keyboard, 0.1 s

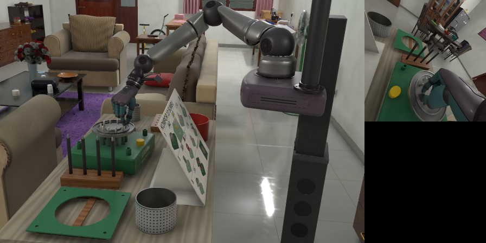R -202 513 1370, -2 100 -2, -60 -3 -80, 0, tips 16 37 124, 16 55 125, 7 44 68, -10 41 60, -22 40 55. Base. Camera 666, 1 35 94, 100 -3 0

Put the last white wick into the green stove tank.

-
